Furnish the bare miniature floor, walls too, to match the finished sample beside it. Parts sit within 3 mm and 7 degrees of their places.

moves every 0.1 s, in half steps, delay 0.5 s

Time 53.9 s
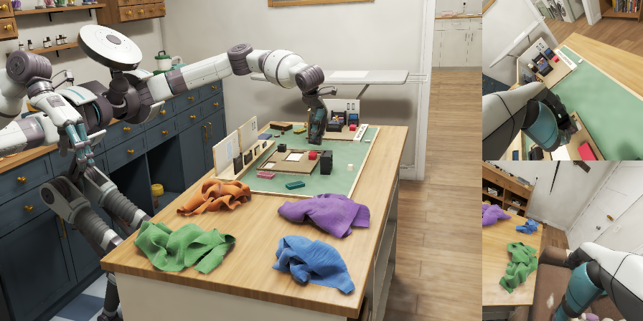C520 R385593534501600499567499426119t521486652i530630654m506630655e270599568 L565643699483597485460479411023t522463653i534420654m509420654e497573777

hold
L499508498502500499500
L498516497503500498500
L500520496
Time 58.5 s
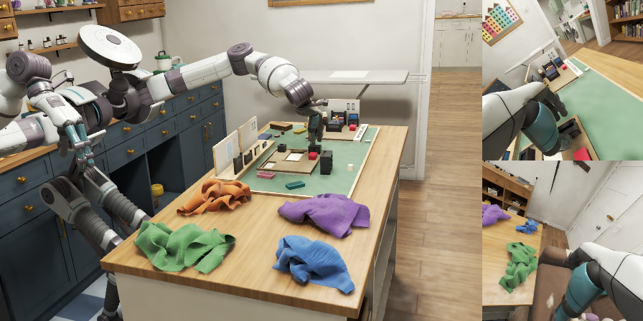C520 R384593534501600500567499426119t521486652i530630654m506630655e270599568 L564646699502600501460502408040t521472653i534412654m509412654e497572772

L510484440500578500500e495490524
L511488441498582501500e495494532
L510486440497584499500e495496537
L510484440497584499500e497502536
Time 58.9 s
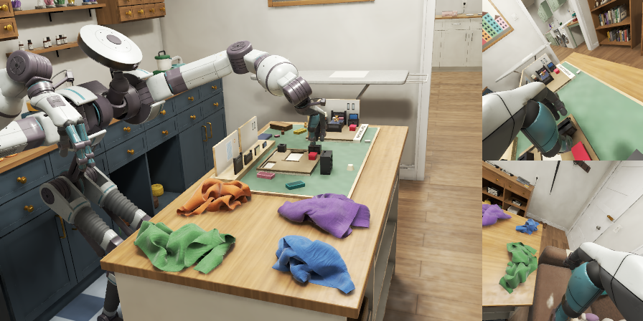C520 R385593534501600500567499426119t521486652i530630654m506630655e270599568 L564644694502600501446502416048t521476653i534408654m509408654e497570771

L510486440497582499500e500512532
L512486439497578499500e502518524
L510492444498564501500e505522509
L510494451497548502500e505516497
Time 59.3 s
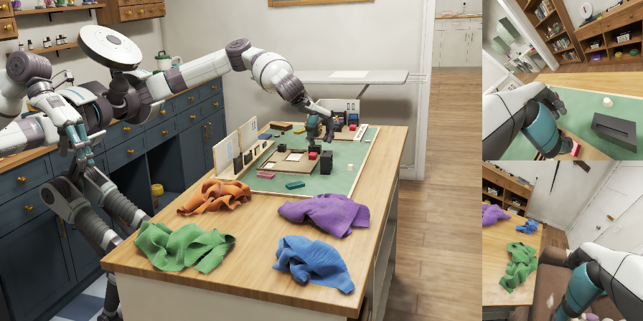C520 R385593534501600500567499426119t521486652i530630654m506630655e270599568 L566641681501600501409502458051t521477653i534406654m509406654e496567773

L506500469496528500500
L504502486497512499500
L501508497
L501504497498502501500
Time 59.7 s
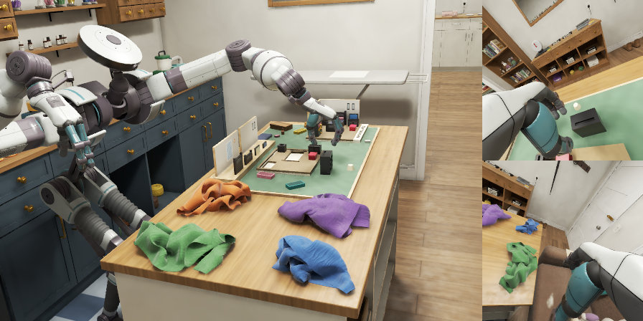C520 R384593534501600500567499426119t521486652i530630654m506630655e270599568 L568638668502600501401502515051t521477653i534406654m509406654e496569778

hold
hold
hold
L495510487
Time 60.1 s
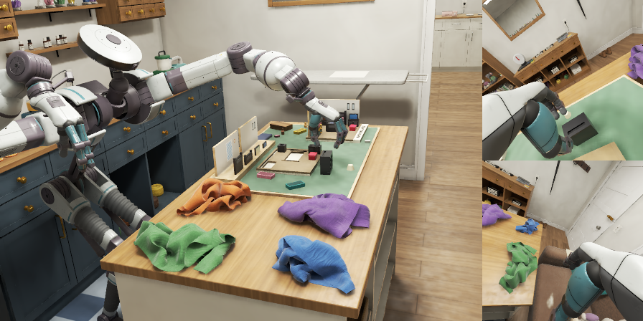C520 R385593534501600500567499426119t521486652i530630654m506630655e270599568 L569638662501600500405501532051t521477653i534406654m509406654e497571777

L490522474
L492544473498500501500
L496556484e507522487
L500548496
L499524498
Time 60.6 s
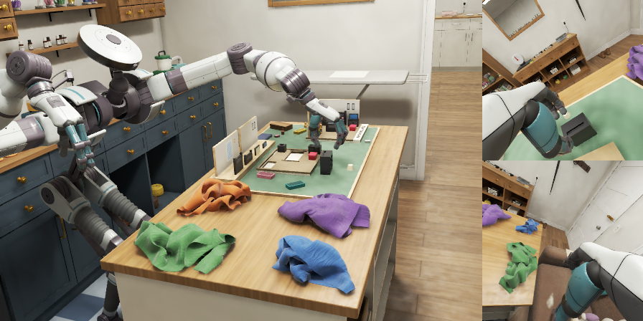C520 R385593534501600500567499426119t521486652i530630654m506630655e270599568 L569638662501600499405501533051t521477653i534406654m509406654e497572777

L498510501
hold
hold
hold
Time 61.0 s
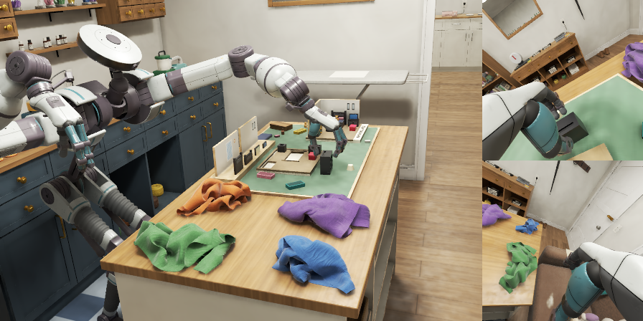C520 R384593534501600500567499426119t521486652i530630654m506630655e270599568 L568647657500600499405501532051t521477653i534406654m509406654e498575773

L500502500
L498504501
hold
hold
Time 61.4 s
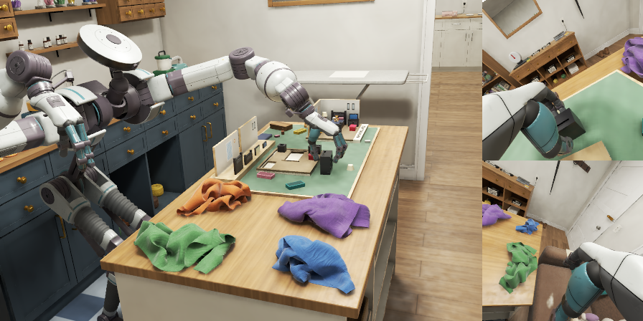C520 R384593534501600500567499426119t521486652i530630654m506630655e270599568 L567650657501600499405501532051t521477653i534406654m509406654e498577773

hold
Lt500495500i500503500m500503500
Lt500494500i500504500m500504500
Lm500504500
Lt500496500i500504500m500504500
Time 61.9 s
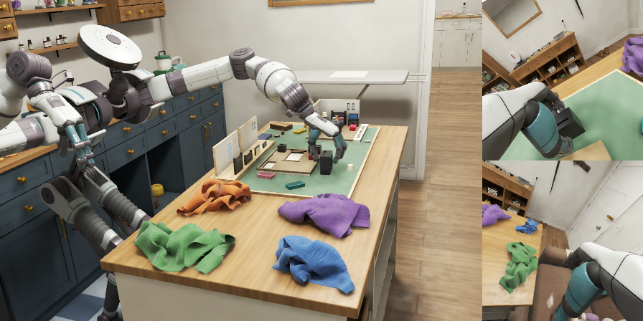C520 R385593534501600500567499426119t521486652i530630654m506630655e270599568 L567650657501600499405501532051t521477653i534406654m509406654e498577773

Lt500497500i500504500m500504500
Lt500497500i500504500m500504500
Lt500497500i500504500m500504500
Lt500497500i500504500m500504500
Lt500501500i500500501m500501500
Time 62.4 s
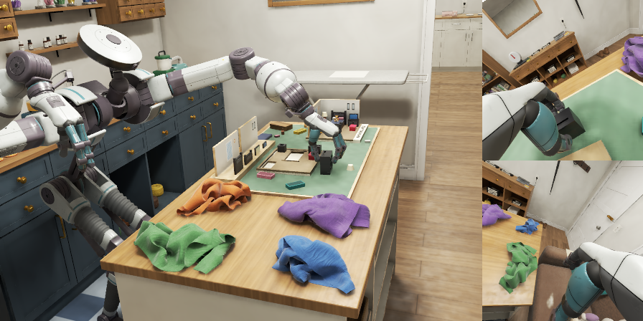C520 R385593534501600500567499426119t521486652i530630654m506630655e270599568 L567650657501600499405501532041t521472653i534410654m509410654e498577773

Lt500495499i500501500m500502499
Lt501488497i499504498m500504498
Lt501482496i499508498m500507498
L496490500t501484496
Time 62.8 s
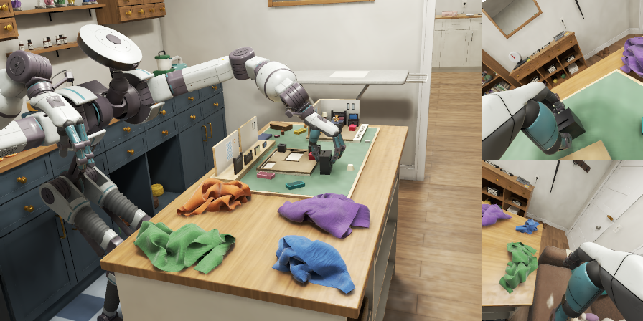C520 R385593534501600500567499426119t521486652i530630654m506630655e270599568 L567650657501600499405501532034t521469653i534415654m509415654e498577773

L489472501499500498500m500508498
L469462510500502496500t501485496i499508498
L438466521502504495500e488470544
L407474531501504493500e484466557
